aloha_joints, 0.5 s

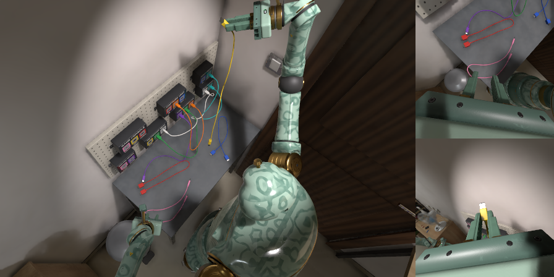R joints 132 51 -48 73 133 -115 43, 452 -335 1604, 81 47 -36, 51 -86 0, 14. L joints 99 69 -114 135 85 -52 24, 371 188 992, 24 -44 -87, -87 -50 1, 30. Torso joints 378. Base. Camera 170 260 2103, 19 -42 -89, -80 -58 11
[1.728, 1.204, -1.991, 2.359, 1.492, -0.916, 0.418, 0.27, 2.309, 0.891, -0.843, 1.274, 2.322, -2.014, 0.753, 0.13, 0.378, 0.000, 0.000, 0.000]

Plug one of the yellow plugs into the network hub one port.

[1.728, 1.204, -1.991, 2.359, 1.492, -0.915, 0.417, 0.27, 2.309, 0.891, -0.843, 1.274, 2.321, -2.015, 0.753, 0.00, 0.378, 0.000, 0.000, 0.000]
